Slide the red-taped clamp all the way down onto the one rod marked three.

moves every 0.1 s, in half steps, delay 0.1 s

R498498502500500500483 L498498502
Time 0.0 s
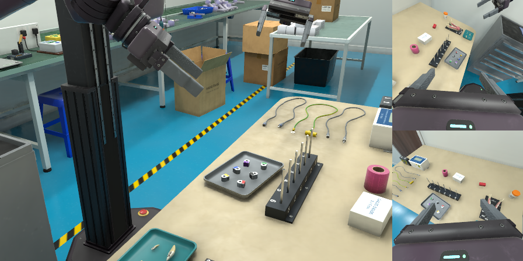C524 R501548410575566498500496400110e383527436 L556548506469564430405479524110e540512620

R504508511500502500500
R511526525500506500466
R518546539502508502500
R526562550501512504460
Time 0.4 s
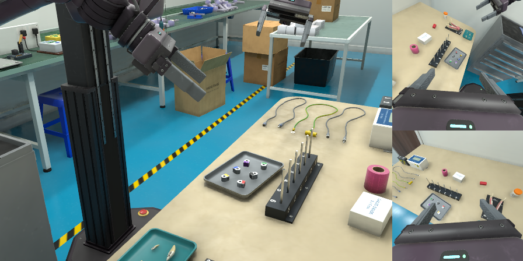C524 R504554415574567495497497400093e383528437 L555548506469564430405479524110e540512620

R530572553501514504466
R532574554502514502464
R530576551502514502500
R530578549502514502476
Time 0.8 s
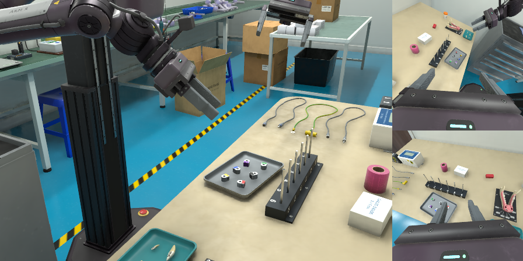C524 R511571426571569489486498401043e386531437 L556548506469564430405479524110e540512620

R529580545504514503500e531550519
R530582541504514503500e532562531
R531584537502514502500
R530588531502514502500
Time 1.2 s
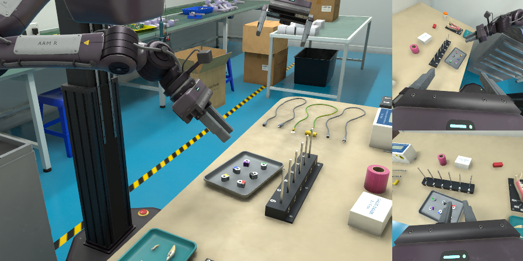C524 R518589434568571483476499403026e392542442 L556548506469564430405479524110e540512620

R526580522502512502500
R520566510500510502500
R512546502500506500500
R506526501
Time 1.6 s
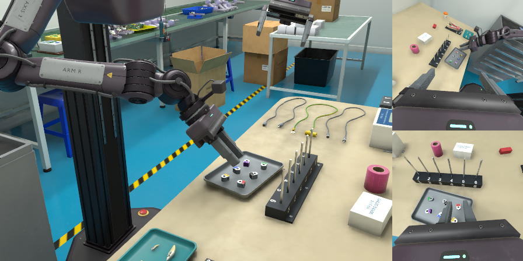C524 R523604437565572478469500405026e398549447 L556548506469564430405479524110e540512620

R502510500
hold
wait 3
R498498502
R496498501
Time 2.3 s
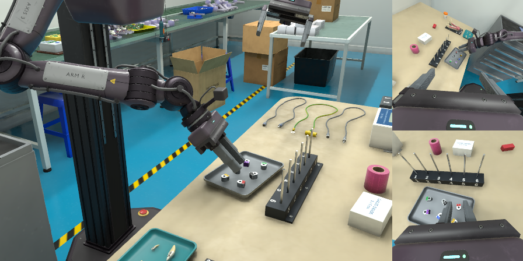C524 R524606437566572478469500405026e399550447 L556548506468564430405479524110e540512620

hold
R498498502
hold
hold
R502508498500502500500
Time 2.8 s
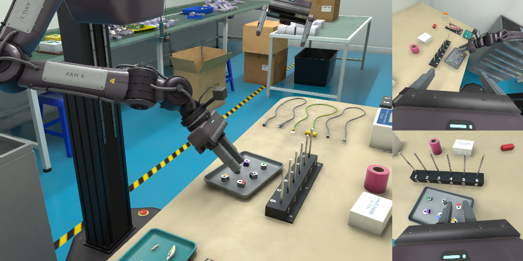C524 R523606437566572478469500405026e398550447 L556548506468564430405479524110e540512620

R507520497
R509530498e518516512
R509534496
R507532497
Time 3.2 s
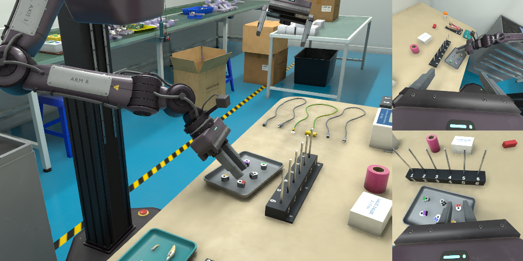C524 R526612436565572478468500405026e401552449 L556548506468564430405479524110e540512620

R504522499
R502516500
R500510500
R498504500500502500500
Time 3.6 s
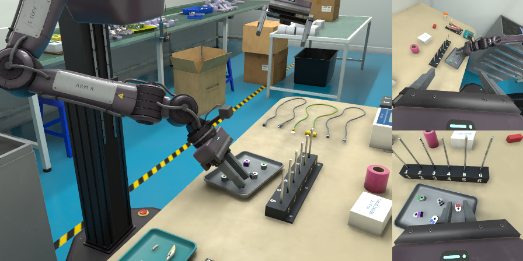C524 R527616436565572478468500405026e403553449 L556548506469564430405479524110e540512620

hold
hold
R500498500500500500474
hold
hold
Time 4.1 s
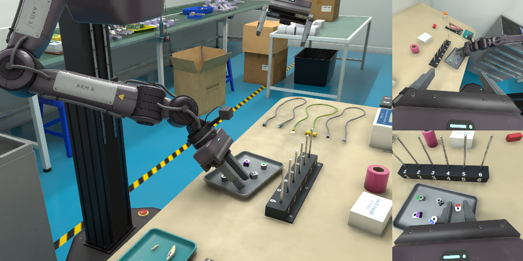C524 R527616436565572477467500406026e403553449 L556548506468564430405479524110e540512620

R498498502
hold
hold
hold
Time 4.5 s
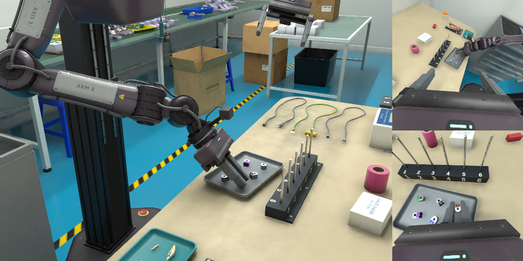C524 R527616436565572477467500406013e403553449 L556548506468564430405479524110e540512620

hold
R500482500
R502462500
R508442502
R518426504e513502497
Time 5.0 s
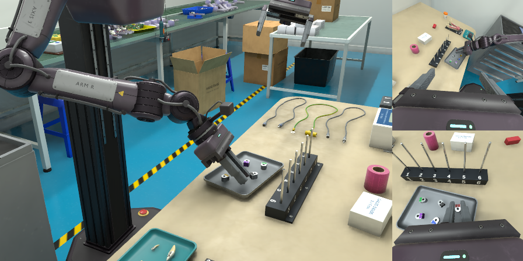C524 R527611436565572477467500406013e403552448 L556548506468564430405479524110e540512620

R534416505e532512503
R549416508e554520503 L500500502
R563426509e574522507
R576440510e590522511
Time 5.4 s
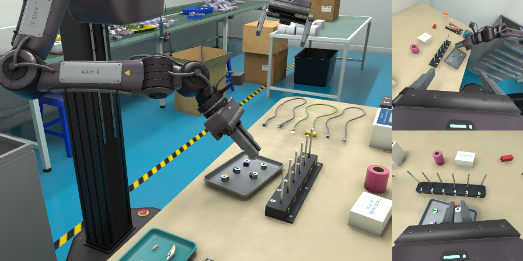C524 R536593437565572477467500406013e413556449 L556548506469564430405479524110e540512620

R585454514e598516510
R587470516e598506508
R577488512e581498505
R560506508e559494502
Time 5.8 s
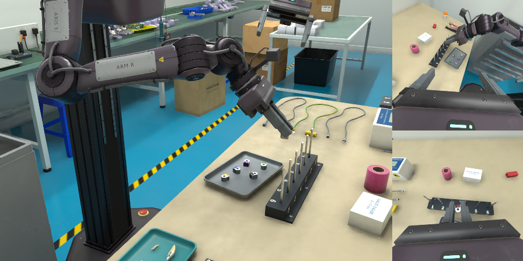C524 R555585439565573477467500406013e433557450 L556548506468564430405479524110e540512620

R532516505
R508518502
R496512499
R496504501
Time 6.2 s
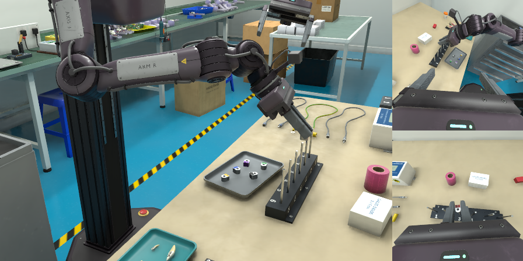C524 R561589440565573477467500406013e436557450 L556548507468564430405479524110e540512620

R498502502
hold
hold
hold
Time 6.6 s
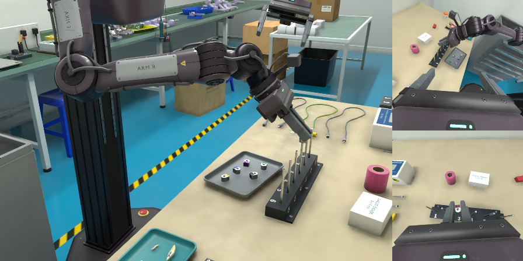C524 R561589440565572477467500406013e436557450 L556548507468564430405479524110e540512620

hold
hold
hold
R496498499
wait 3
R498500500500500502500
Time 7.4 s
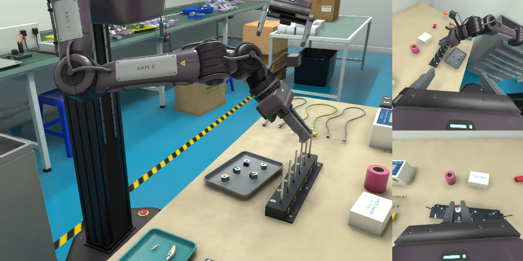C524 R561589440565572477467500406013e436557450 L556548507468564430405479524110e540512620

R500502500501500504500
hold
hold
hold
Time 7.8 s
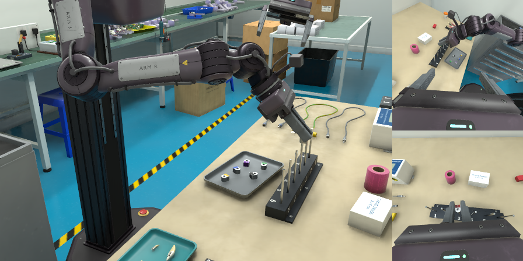C524 R561590440564574478467500406013e437557451 L556548507468564430405479524110e540512620

L496498501
R496500499
R498504500
R498506500
R498510500
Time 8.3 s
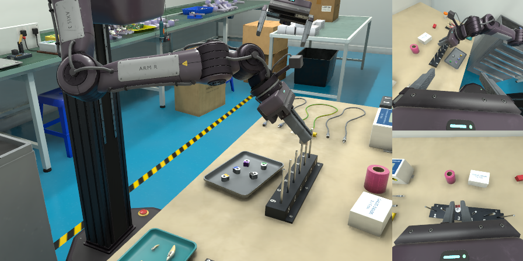C524 R561590440564574478467500406013e437557450 L556548507469564430405479524110e540512620

R496518499
R496530499
R496540499
R496552499
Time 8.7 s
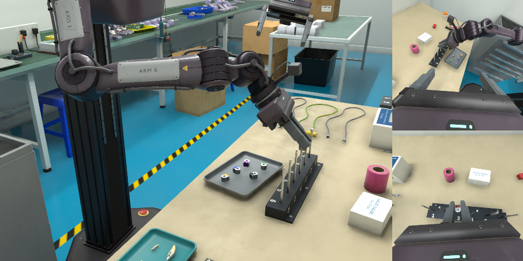C524 R561596440564574477467500406013e436556449 L556548507469564430405479524110e540512620

R496556499e505504507
R496550499e506504509
R496542499e507502506
R496528499
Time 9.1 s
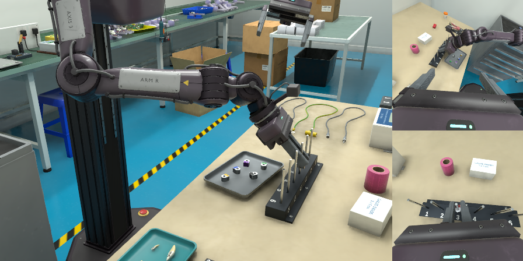C524 R561607440564574478467500405013e436557450 L556548507468564430405479524110e540512620

R496518499500500502500
R496508499
hold
hold
R496500499500500500517
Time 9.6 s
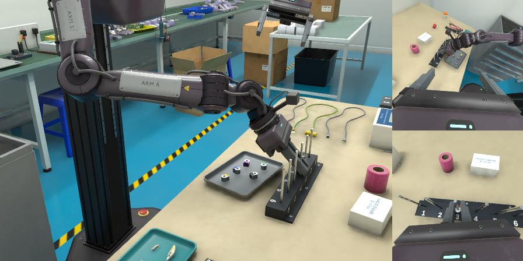C524 R561610440564574478467500405013e437557451 L556548507468564430405479524110e540512620

hold
hold
hold
hold
hold
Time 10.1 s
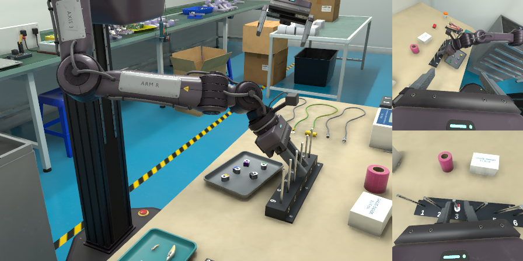C524 R561610440564574478467500406030e436557451 L556548507468564430405479524110e540512620

R493490503
R484482507
R467466511
R448446516
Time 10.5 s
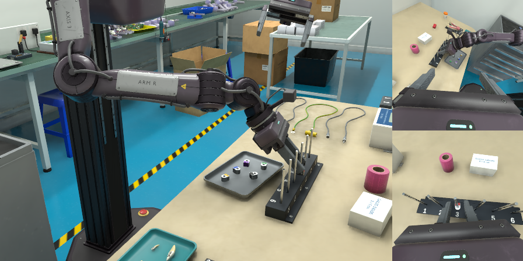C524 R558606441564574478467500405030e432557450 L556548507468564430405479524110e540512620

R434432521e446502497
R430428522e444504503
R436434521
R452448516
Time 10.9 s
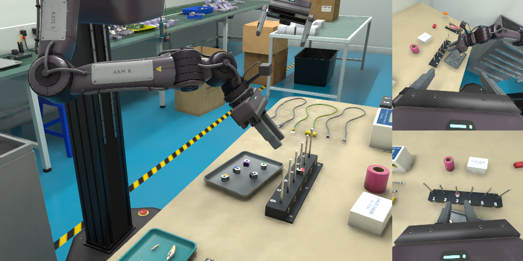C524 R544592446564574478467500405030e420557449 L555548507468564430405479524110e540512620

R469468510
R487486503
R496496501
hold
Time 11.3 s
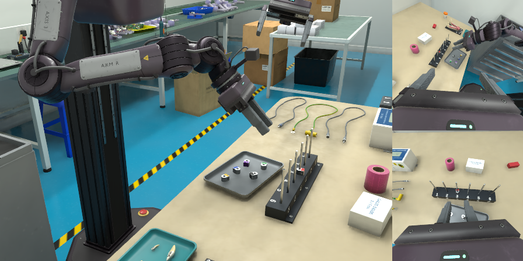C524 R540587447564574478467500405030e417557450 L556548507468564430405479524110e540512620

hold
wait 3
R500500502
hold
hold
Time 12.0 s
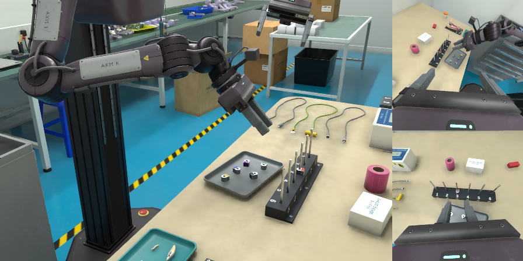C524 R540588448564574478467500405030e417557450 L556548507468564430405479524110e540512620

hold
hold
hold
hold
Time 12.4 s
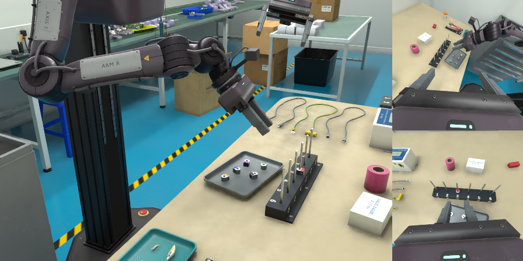C524 R540588448564574478467500405030e417557450 L556548507468564430405479524110e540512620

hold
hold
hold
hold
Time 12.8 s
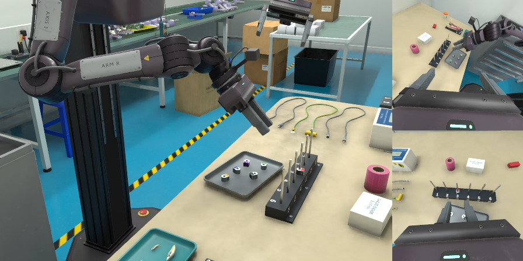C524 R540588448564574478467500405030e417557450 L556548507468564430405479524110e540512620

done
